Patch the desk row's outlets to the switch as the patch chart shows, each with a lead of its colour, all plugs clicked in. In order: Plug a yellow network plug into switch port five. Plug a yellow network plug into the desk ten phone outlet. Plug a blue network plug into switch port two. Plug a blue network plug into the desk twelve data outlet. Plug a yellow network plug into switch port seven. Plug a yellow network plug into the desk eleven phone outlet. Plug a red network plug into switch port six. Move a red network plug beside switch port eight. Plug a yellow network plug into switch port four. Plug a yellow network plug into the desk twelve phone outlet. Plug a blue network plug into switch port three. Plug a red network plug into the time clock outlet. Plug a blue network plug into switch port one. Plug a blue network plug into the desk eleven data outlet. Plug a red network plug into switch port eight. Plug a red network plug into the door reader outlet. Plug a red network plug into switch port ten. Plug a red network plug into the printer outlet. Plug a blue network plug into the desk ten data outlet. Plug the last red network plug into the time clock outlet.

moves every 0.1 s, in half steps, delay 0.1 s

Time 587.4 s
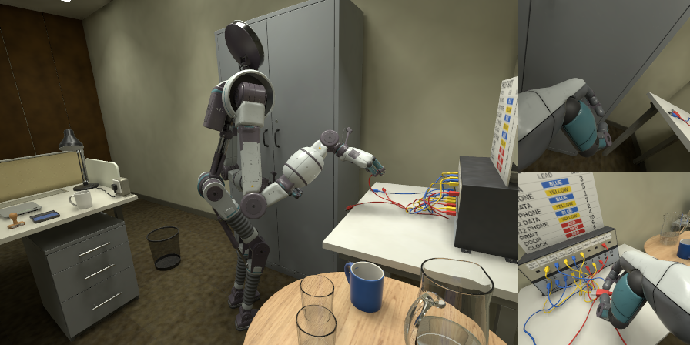C515 R621581512568573507511500401001t524543633i527572635m509556579e488607515 L551627592582550472468499405005t524460633i526423635m508446593e442605679

R483510434498552503500e535504510
R487518428498552503500e537508528
R491526425500552503500e539508535
R500530420500550503500e544504528
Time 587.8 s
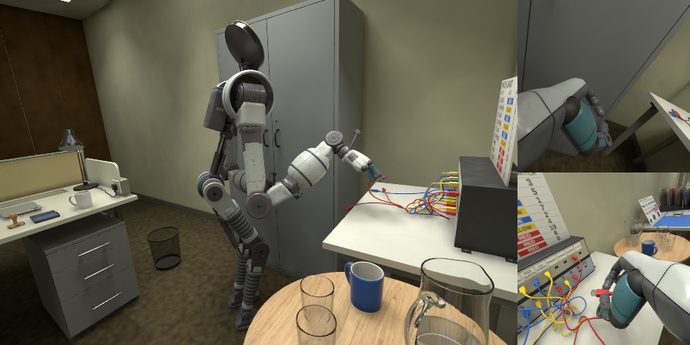C515 R617584495566573481473500404001t524543633i527572635m509556579e494608519 L552627592582550472468500405005t524460633i526423635m508446593e442605679

R508540415498546503500e548502522
R519548413498542503500e553500515
R531554414500540503500e561496511
R541554417500536503500e569492506
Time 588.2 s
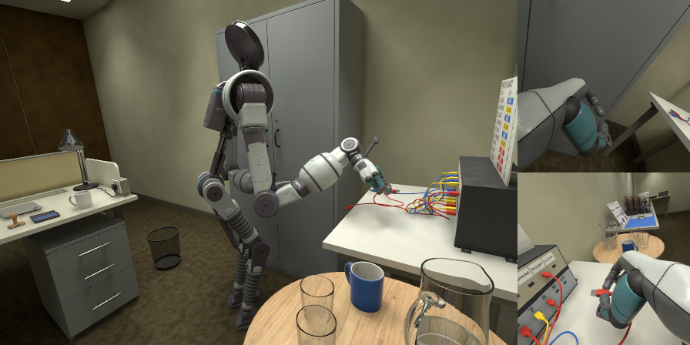C515 R621593475556573462444500417001t524543633i527572635m509556579e505607522 L552627592582550472468500405005t524460633i526423635m508446593e442605679

R550554418499532502500e575488504
R561548420499524502500e580488512
R571542426500514500500e579482502
R571532437
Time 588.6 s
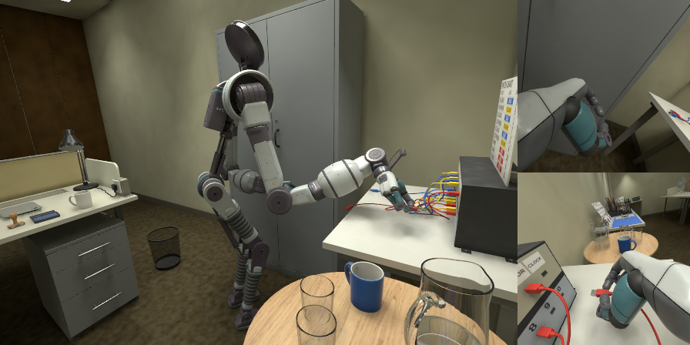C515 R633604458548574452430499428001t524543633i527572635m509556579e522605523 L552627592582550472468499405005t524460633i526423635m508446593e442605679

R565520448
R554512462
R540506474
R522506489
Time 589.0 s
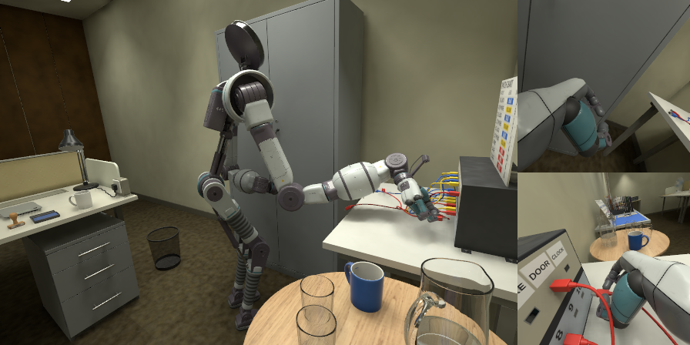C515 R645606449548574452430499429001t524543633i527572635m509556579e532600520 L552627592582550472468500405005t524460633i526423635m508446593e442605679

R508502496
hold
R500500500
hold
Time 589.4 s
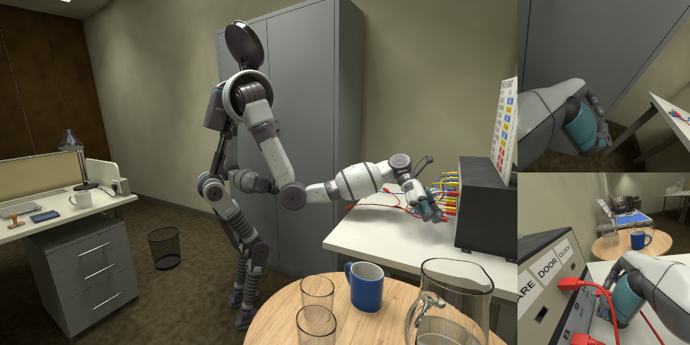C515 R646607448548573452430499428001t524543633i527572635m509556579e533600519 L552627592582550472468500405005t524460633i526423635m508446593e442605679

hold
hold
hold
hold
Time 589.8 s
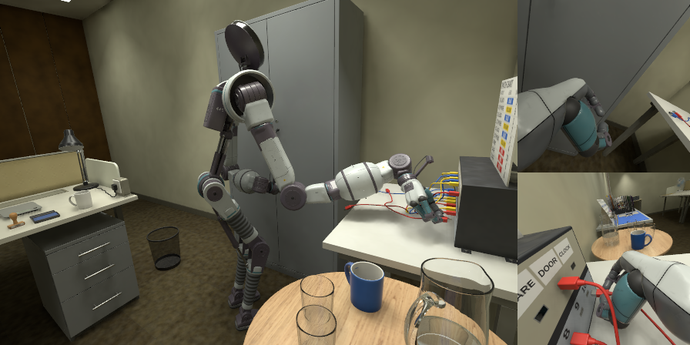C515 R646607448548573452430499428001t524543633i527572635m509556579e533600519 L552627592582550472468500405005t524460633i526423635m508446593e442605679

R508502496504502505500
R513502492508500510500
R512500494506500509500
hold
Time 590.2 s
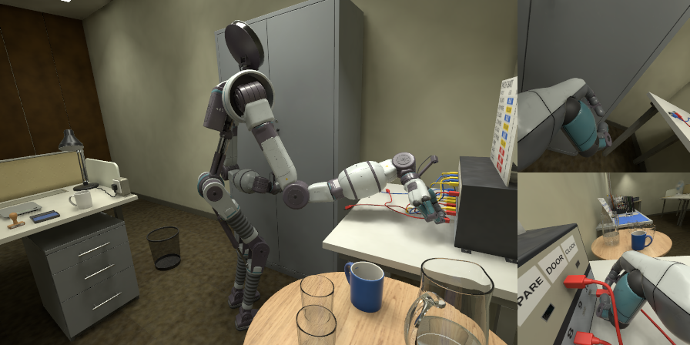C515 R647607447544577455430498429001t524543633i527572635m509556579e537598519 L552627592582550472468500405005t524460633i526423635m508446593e442605679

hold
hold
hold
hold
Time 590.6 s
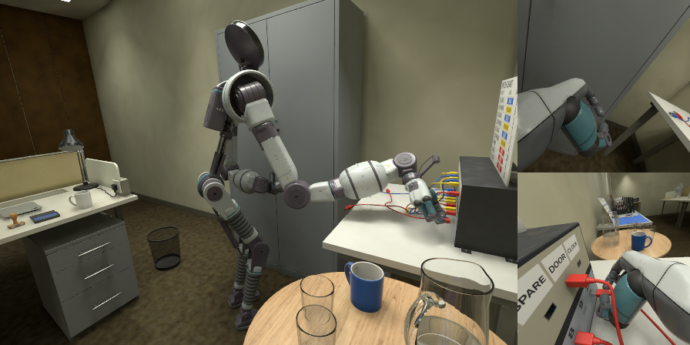C515 R647607447544577455430498429001t524543633i527572635m509556579e537598519 L552627592582550472468500405005t524460633i526423635m508446593e442605679

hold
hold
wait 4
R500498497
R501496496
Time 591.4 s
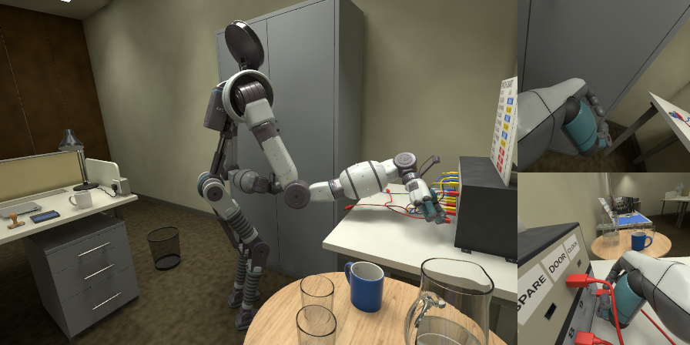C515 R647607447544578455430498429001t524543633i527572635m509556579e537598519 L552627592582550472468499405005t524460633i526423635m508446593e442605679

R505498493
R509500494
R510500492500502500500
R510498492
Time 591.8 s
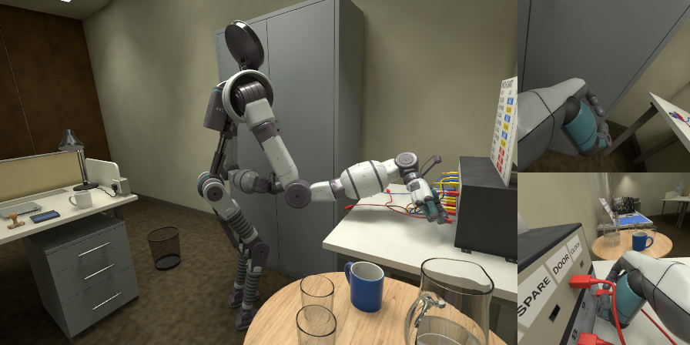C515 R648607446544577454430497429001t524543633i527572635m509556579e538598518 L552627592582550472468499405005t524460633i526423635m508446593e442605679

R507498493
hold
hold
hold
hold
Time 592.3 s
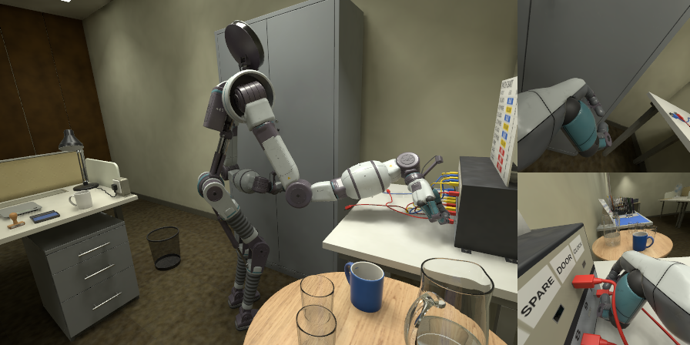C515 R649607446544577453430497429001t524543633i527572636m509556579e539597518 L552627592582550472468499405005t524460633i526423635m508446593e442605679

hold
R505500496
R507500493
R510498492501500498500
R510498492
R511500491501500498500
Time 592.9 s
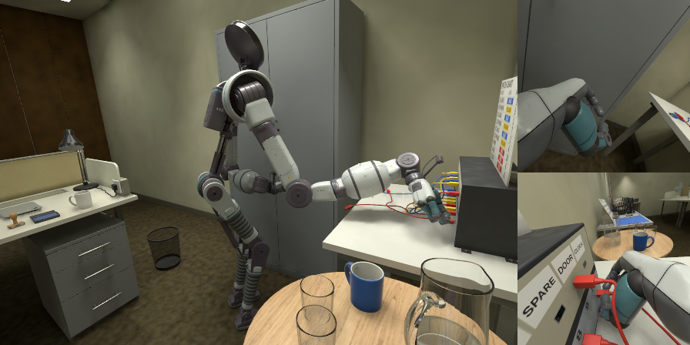C515 R650607445545576453430498429001t523543633i527572636m509556579e539597518 L551627592582550472468499405005t524460633i526423635m508446593e442605679

R511500491e508492489
R512500489e511492488
R514500488502500501500
hold
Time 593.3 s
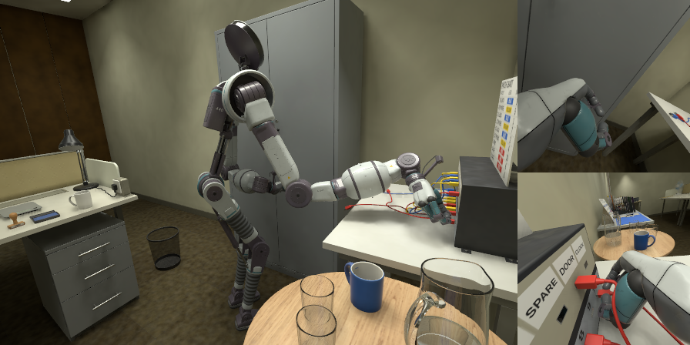C515 R651607445546575453430498429000t521544632i527573636m509556579e539597517 L551627592582550472468499405005t524460633i526423635m508446593e442605679

R512500489
hold
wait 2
R507500493
R506500495
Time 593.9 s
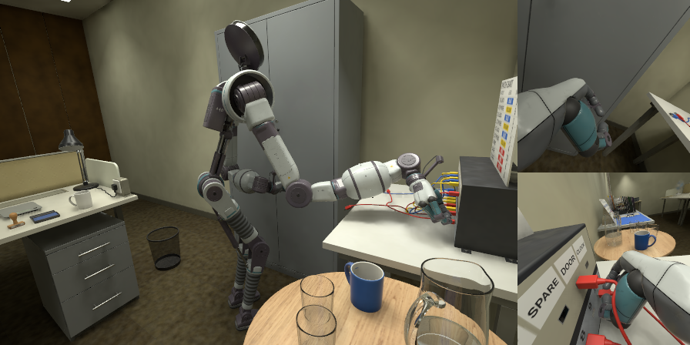C515 R651607445546575453430498429000t521544632i527573636m509556579e539597517 L551627592582550472468499405005t524460633i526423635m508446593e442605679

Rt505513494i503486492m500499503
R506500495t504504499i501496497m500498509
R506500495t503497501i499503499m500499509
Rt503496501i499504499m500500508
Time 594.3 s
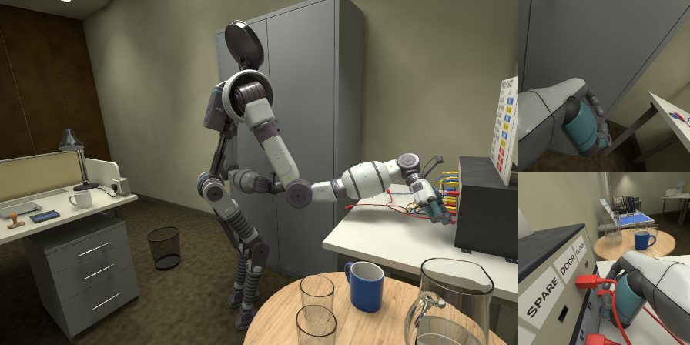C515 R651607445546575453430498429000t522543632i527574635m509554586e539597517 L551627592582550472468499405005t524460633i526423635m508446593e442605679

Rt502496501i499504500m500500507
hold
Rt501498501i499500500
Ri500499500m499501501
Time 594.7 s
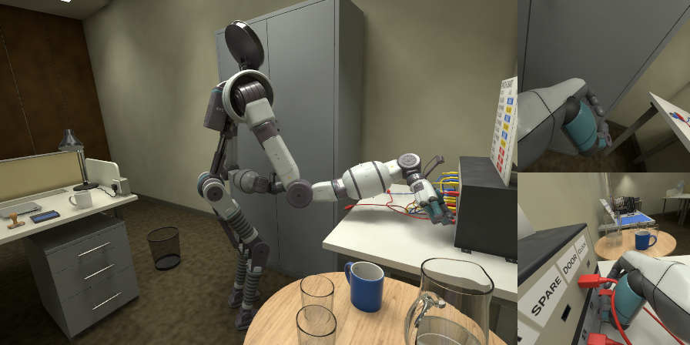C515 R651607444546575453430498429007t524539634i526577635m509554593e539597517 L551627592582550472468499405005t524460633i526423635m508446593e442605679

hold
hold
Rt501501500
R500500497m500500501
R496498499502502501500t501502499
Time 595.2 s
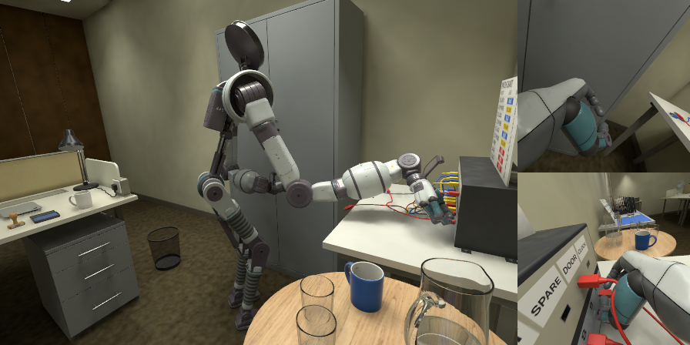C515 R651607444546575453430498429007t525539634i526577635m508555593e539597517 L552627592582550472468499405005t524460633i526423635m508446593e442605679

R492498504501502498500
R487498508
R483500510501500498500t500501500
R484502513
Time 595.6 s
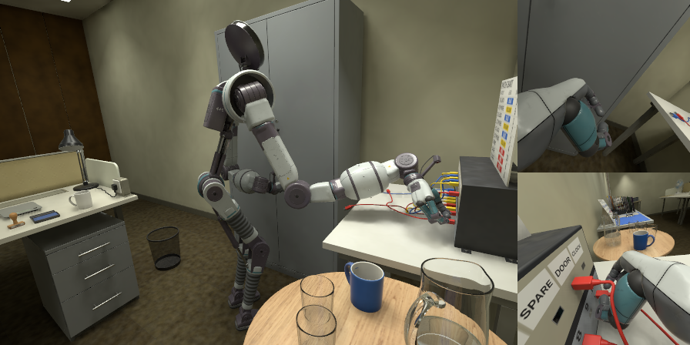C515 R648606446547574452430499429005t525540633i526577635m508554593e536598518 L552627592582550472468500405005t524460633i526423635m508446593e442605679

R486504512498500499500m500500499
R494502505t499500500
hold
hold
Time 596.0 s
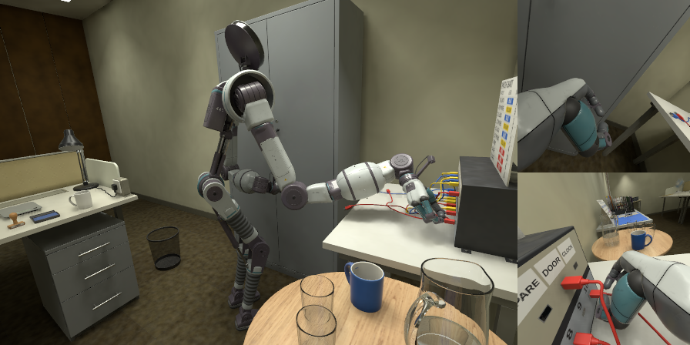C515 R647607447548573451430499429005t524540633i526577635m508554593e534599519 L552627592582550472468499405005t524460633i526423635m508446593e442605679

hold
R499500502501500498500
R499502502t500501500i500499500
R499504502500502497500t500505500i501495500
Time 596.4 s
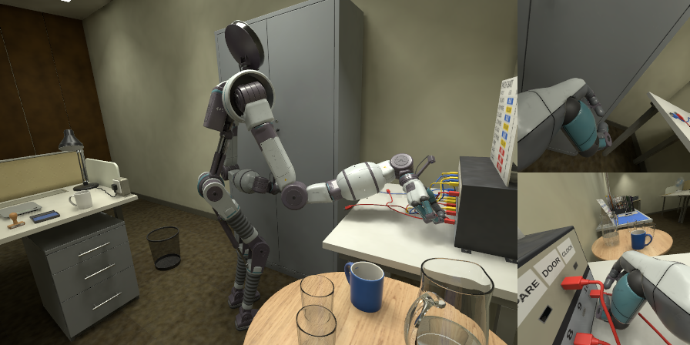C515 R647607448548573452430499429005t524540633i526576635m508554593e534600519 L552627592582550472468499405005t524460633i526423635m508446593e442605679

R499504502500502497500
Rt500504500i501495500
R500500500t500498500i500495500
R504500498i500495500
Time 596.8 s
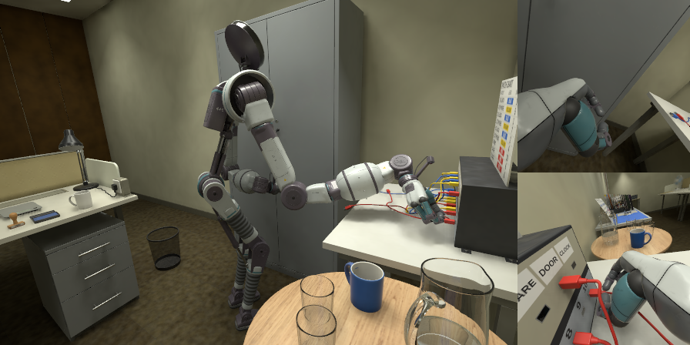C515 R646607448549573451429500430000t524544634i527571636m508554593e534600520 L552627592582550472468499405005t524460633i526423635m508446593e442605679

R508500496t501506497i501494497m500500499
R509498494t502516493i503488492m500500496
R512498494t503522489i504482488
R513498492m500500496
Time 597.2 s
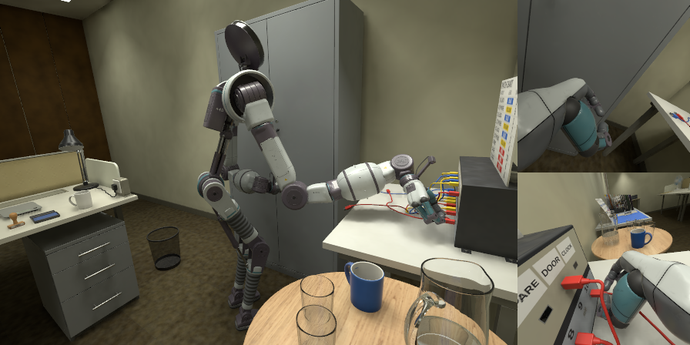C515 R648607447548573451429500430000t523544633i528571636m508554589e535599519 L551627592582550472468499405005t524460633i526423635m508446593e442605679

R513500492m501500496
R511500491m501500496
R510500492m500500496
R512500494
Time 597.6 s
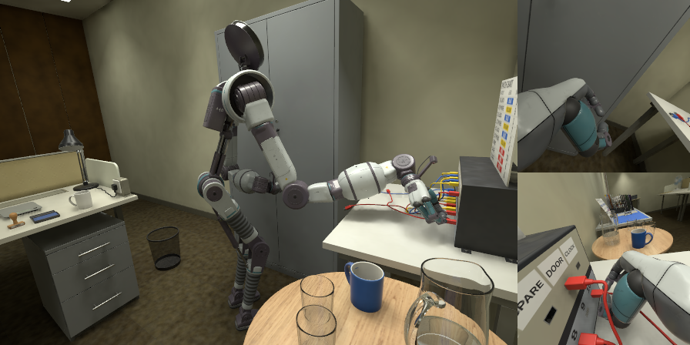C515 R648607447548573451429500430000t522544633i527571636m509554584e536599519 L551627592582550472468499405005t524460633i526423635m508446593e442605679

Rm500500496
hold
hold
R502502497m500501498
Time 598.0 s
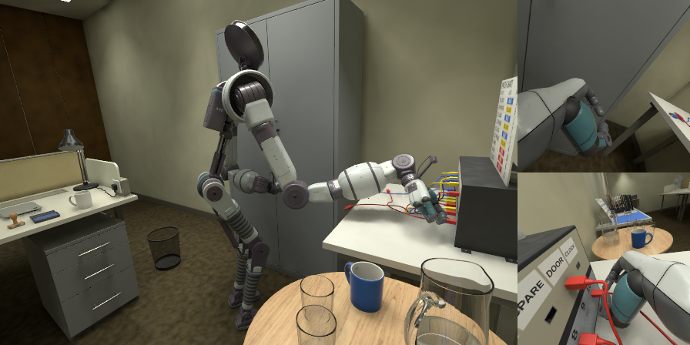C515 R648607447548573451429500430000t522544633i527572636m509554581e536599519 L551627592582550472468499405005t524460633i526423635m508446593e442605679

R496502502
R495502504t504515492i503485491m500500502
R494500505t502505497i501496496m500499508
R495498504t501497499i500504499m500499511
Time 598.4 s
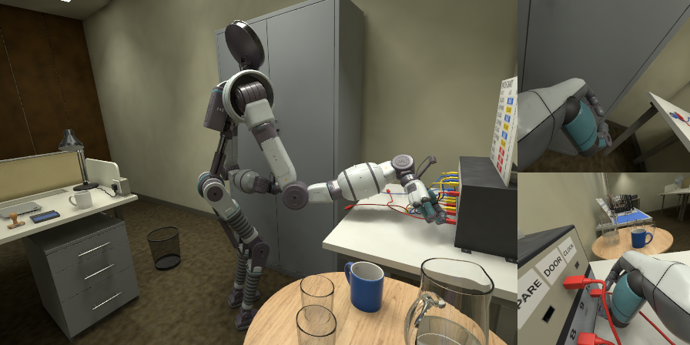C515 R648607447549573451429500430000t524544634i527571636m509554583e535599520 L552627592582550472468500405005t524460633i526423635m508446593e442605679

Rt500496499i499505499m500500508
Rt500495500i499506500m500500503
Rt500498500i500502500m500500503
R497498500
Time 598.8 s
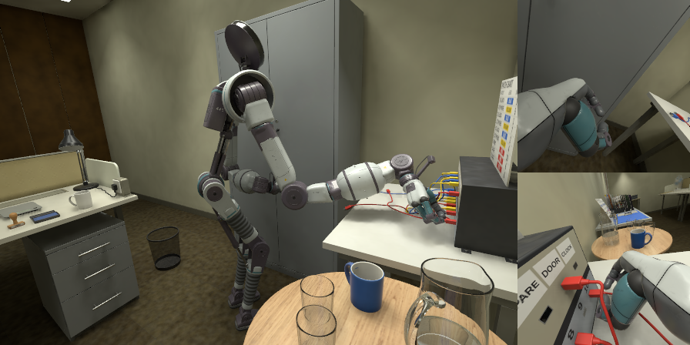C515 R647607447549573451429500430005t524540633i526576635m509554591e534600520 L552627592582550472468499405005t524460633i526423635m508446593e442605679

R481490509e482506497
R462478523500498500500e466512500
R444464542500494500500t500500501e448520508
R434458559500488500500t500498501i500502501e434524515
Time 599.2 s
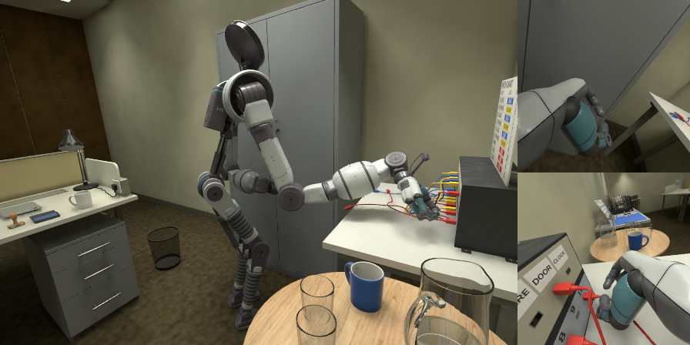C515 R640602452550573452431500428004t524540633i527576635m509554593e527602520 L552627592582550472468500405005t524460633i526423635m508446593e442605679

R437462573500480500500e422524514
R448466581501470498500e418522509
R462474586501462498500e417518503
R473478588501458498500e422510489
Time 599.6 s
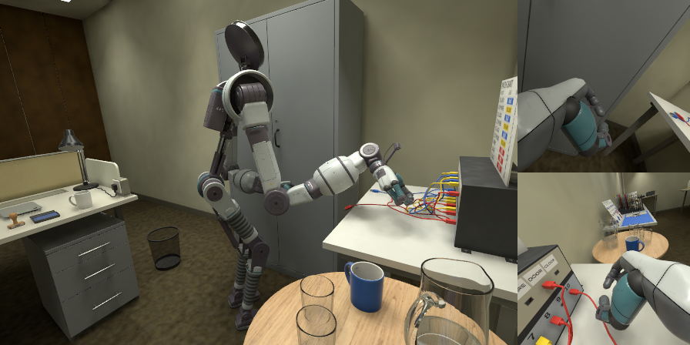C515 R629595470559572464447501415007t524539634i527578636m509554593e510607523 L551627592582550472468499405005t524460633i526423635m508446593e442605679

R481480589501458498500e429500470
R488486591503456500500e435498467
R495490587503452500500e442496472
R504494581504450498500e447494471
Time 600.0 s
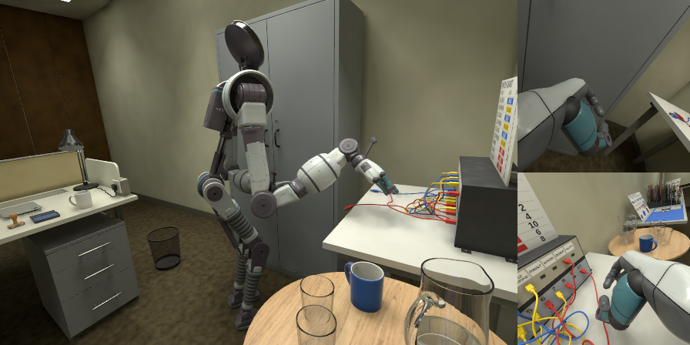C515 R626591490568572486477502403007t524539634i527578636m509554593e496607517 L552627592582550472468499405005t524460633i526423635m508446593e442605679

R511494576504448498500e456490462
R515498574504448498500e463486455
R520502570506448499500e473484447
R526506567506448499500e484480443
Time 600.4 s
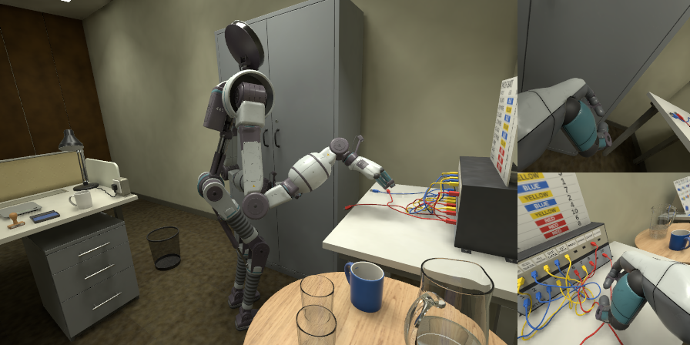C515 R629590507568572514515505401007t524539634i527578636m509554593e488604508 L552627592582550472468499405005t524460633i526423635m508446593e442605679

R531508568506448499500e496478439
R535512568506448499500e506474439
R540516569504450501500e519472438
R542518569503450500500e530468436
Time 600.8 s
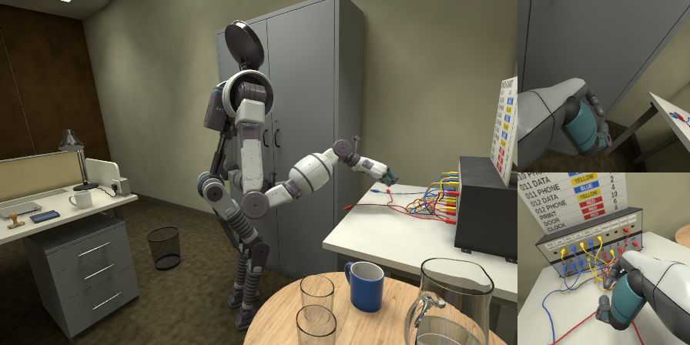C515 R637593524558571539550507414007t524539634i527578636m509554593e490599495 L552627592582550472468500405005t524460633i526423635m508446593e442605679

R544522567503450500500e537466436
R545528565504450501500e546466437
R546534566504454501500e557466447
R550540569503458500500
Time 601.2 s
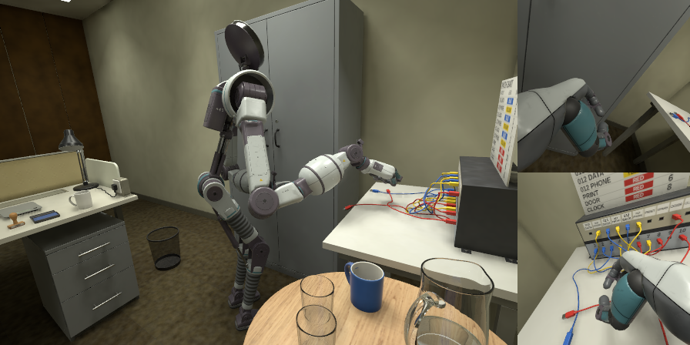C515 R646599540540571558577509437007t524539634i527578636m509554593e501592483 L551627592582550472468500405005t524460633i526423635m508446593e442605679

R550546572501466498500
R549556573503474500500
R542556566503482500500
R534548553501490498500
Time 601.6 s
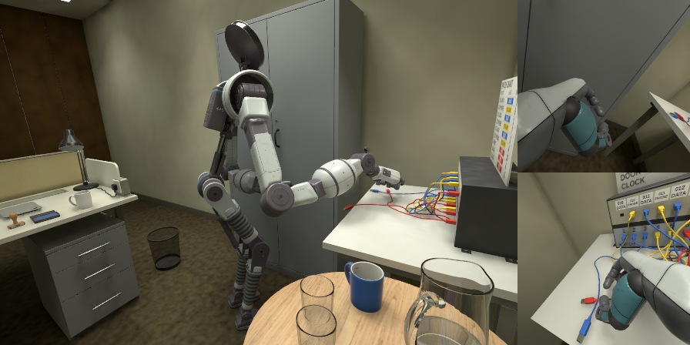C515 R655610556527570566588509454007t524539634i527578636m509554593e514591484 L552627592582550472468500405005t524460633i526423635m508446593e442605678

R524538539501494498500
R518528527
R510516514
hold
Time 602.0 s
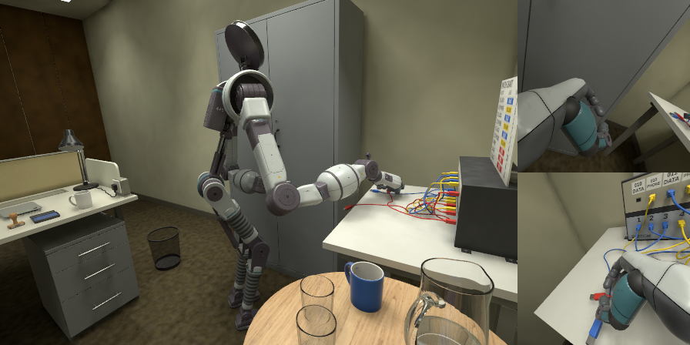C515 R659617563525570567590509457007t524539634i527578636m509554593e518593489 L552627592582550472468500405005t524460633i526423635m508446593e442605679

hold
hold
R507510507499500502500
R511518515
R508520513
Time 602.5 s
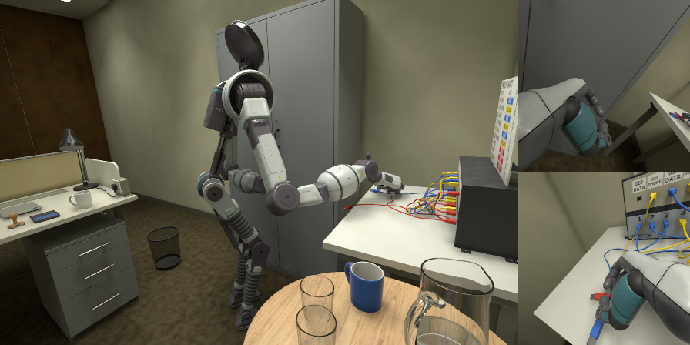C515 R660618563525570567590509457007t524539634i527578636m509554593e519594491 L551627592582550472468500405005t524460633i526423635m508446593e442605679

R504516505
R500508500498500499500
hold
hold
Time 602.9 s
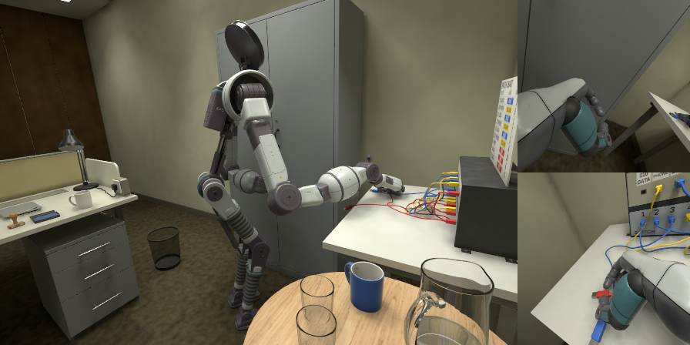C515 R660620564525571566590509457007t525539634i527578636m509554593e519594492 L552627592582550472468500405005t524460633i526423635m508446593e442605679

Rt499503500i500498500
Rt499506500i500494500
hold
Ri500494500
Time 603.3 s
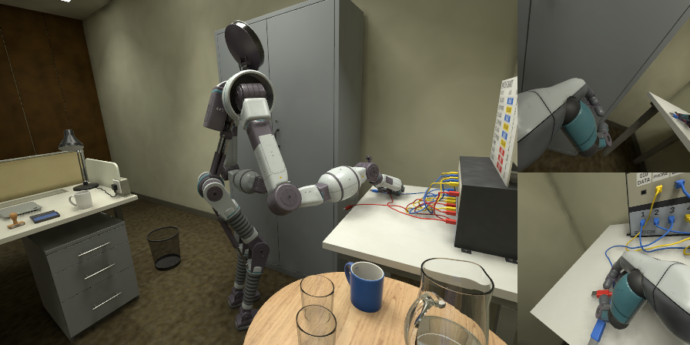C515 R660620564525571566590509457002t525542634i527574636m509554593e519594492 L552627592582550472468500405005t524460633i526423635m508446593e442605679

Rt500506496i501493496m500500499
Rt502514492i503485491m500500496
Rt503521489i504480488
Ri504481489m500500496
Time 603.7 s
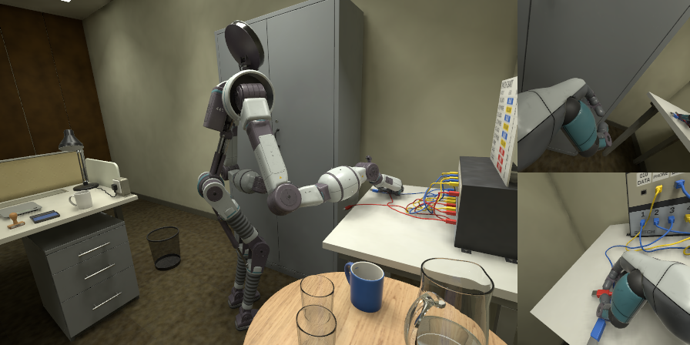C515 R660620564525571566590509457000t524543633i527572635m509554590e519594492 L552627592582550472468500405005t524460633i526423635m508446593e442605679

Rm500500496
Rt502519490i503482490m500500496
Rt502517491i503484491m500500496
Rt502513493i503488493m500500496
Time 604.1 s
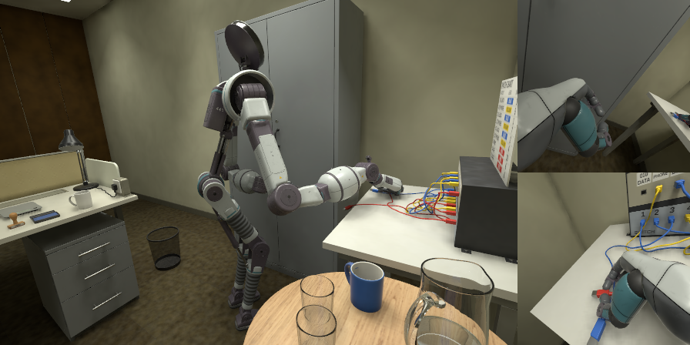C515 R660620565525571566590509457000t524543634i527572636m509554585e519594492 L552627592582550472468500405005t524460633i526423635m508446593e442605679

Rm500500496
Rt502512494m500500496
Rt501509495i500491495
Rt501509496m500501498
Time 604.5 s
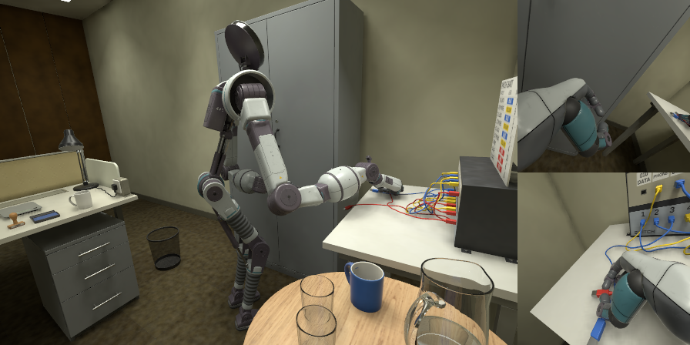C515 R660621564525571566590509457000t525543633i528572636m509554580e519594492 L552627592582550472468500405005t524460633i526423635m508446593e442605679

hold
Rm500501499
R502502501
R506500512
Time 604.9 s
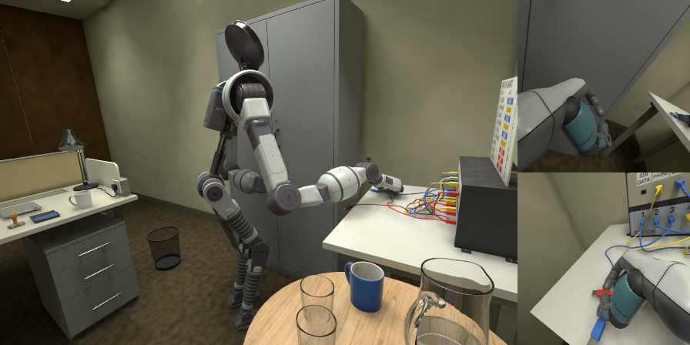C515 R660621564525571566590509457001t524543633i527572635m509556578e519594492 L552627592582550472468500405005t524460633i526423635m508446593e442605679

R512498521e516502511
R515500528500500497500
R515502528497500493500t501508497i501493497
R509502519497500491500t500503499i500497499
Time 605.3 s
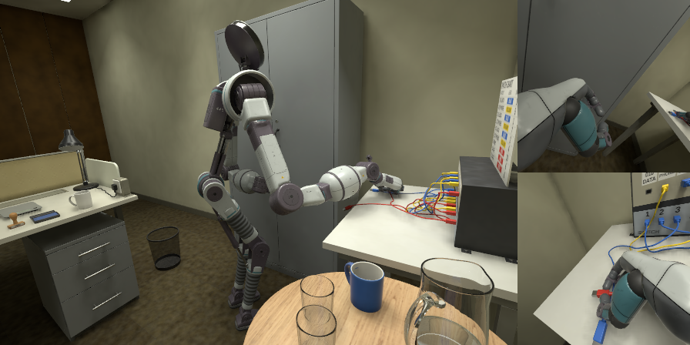C515 R663620569525570566590508457001t524543633i527572635m509556578e522595496 L552627592582550472468500405005t524460633i526423635m508446593e442605679

Rt500499500i500501500
R500502500500500497500
R500502500500500497500t500499500
Rt500499500i500500499
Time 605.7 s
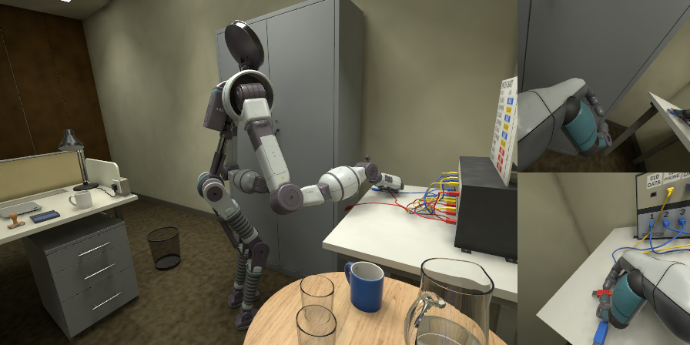C515 R664620570528570565590504457003t524542634i527574636m509556578e521596497 L552627592582550472468500405005t524460633i526423635m508446593e442605679

Rt500497500i500502500
Rt499496500
Ri500502500
Rt499497500
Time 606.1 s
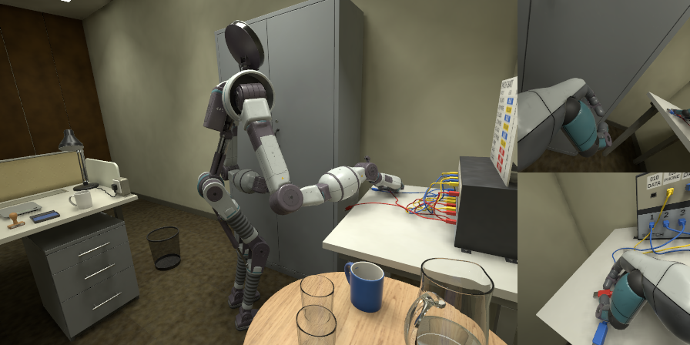C515 R664620571528570565590503457006t525539633i527576636m509556578e521596497 L552627592582550472468500405005t524460633i526423635m508446593e442605679

hold
Rt499498500
hold
hold
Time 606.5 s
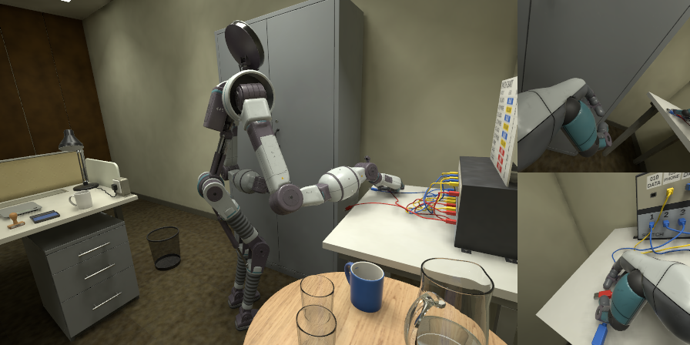C515 R664620571528570565590503457008t525538633i527577636m509556578e521596497 L552627592582550472468500405005t524460633i526423635m508446593e442605679

hold
hold
Rt499499501
hold
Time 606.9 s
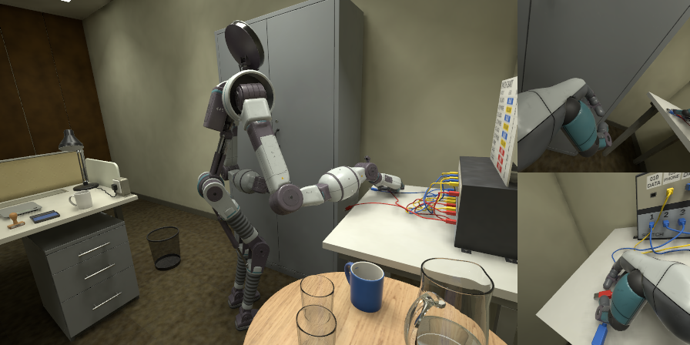C515 R664620570528570565590503457008t525538633i527577636m509556578e521596497 L552627592582550472468500405005t524460633i526423635m508446593e442605679

Rt498500501
hold
hold
hold
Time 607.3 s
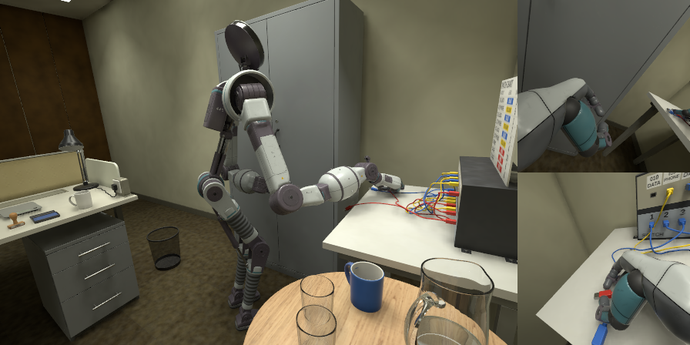C515 R664620571528570565590504457008t524538634i527577636m509556578e521596497 L552627592582550472468500405005t524460633i526423635m508446593e442605679

hold
Rt499500500
R500502500500496497500
R498502496499486494500
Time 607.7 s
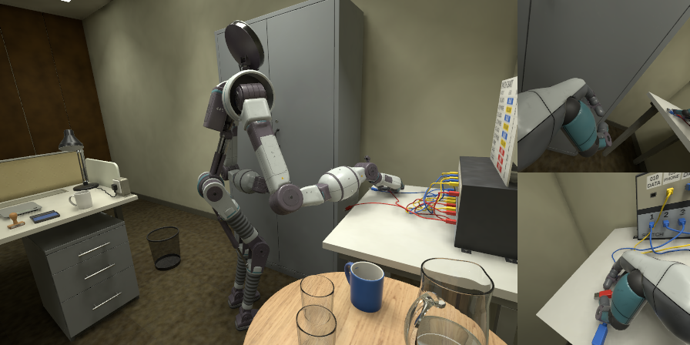C515 R664620571528570565590503457008t524538634i527577636m509556578e521596496 L552627592582550472468500405005t524460633i526423635m508446593e442605679

R499504492500482493500
R500504493501488496500t498500500
hold
hold
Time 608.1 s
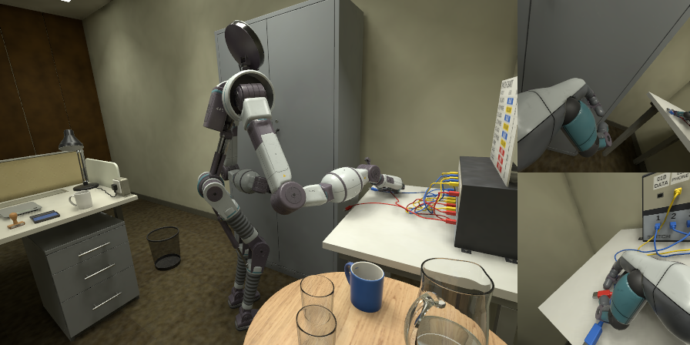C515 R664621570524570568594501466007t524539634i527577636m509556578e523592490 L552627592582550472468500405005t524460633i526423635m508446593e442605679

Rt499503500i500497500m500499515
Rt500505500i500495500
Ri500495500
Rt500500499i500499499
